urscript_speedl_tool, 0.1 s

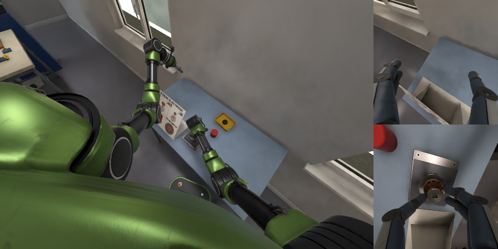R 63 864 400, -5 99 -11, -44 -12 -89, 35, tips 0 -27 145, 12 25 147, -12 25 146. L -104 568 772, 2 80 60, 92 22 -32, 126, tips 0 75 145, 12 -74 147, -12 -74 147. Camera 1823, 0 88 48, 100 0 0

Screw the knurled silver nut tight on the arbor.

speedl(in_tool([0.000, 0.000, 0.000, 0.03, 0.07, -0.63]), a=5) # right
rq_move(184) # right
set_thumb([0.000, 0.000, 0.000]) # right
set_index([0.000, 0.000, 0.000]) # right
set_middle([0.000, 0.000, 0.000]) # right
speedl(in_tool([0.000, 0.000, 0.000, 0.00, 0.00, 0.00]), a=5) # left
rq_move(0) # left
set_thumb([0.000, 0.000, 0.000]) # left
set_index([0.000, 0.000, 0.000]) # left
set_middle([0.000, 0.000, 0.000]) # left
